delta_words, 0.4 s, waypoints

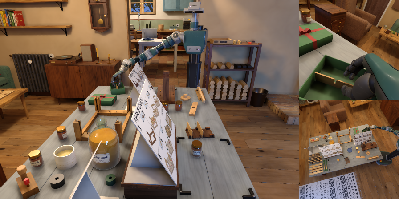R -306 598 1709, 2 93 -36, -98 -5 -20, 20, tips 15 30 124, 24 64 126, 6 64 125, -10 41 65, -22 39 59. Base. Camera 656, -1 40 92, 100 1 0

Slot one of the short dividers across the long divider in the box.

R right 38 up 136 near 38 tipaway 2 cw 2t500501500i500500500m500500500r500500501l500500500 B500500500
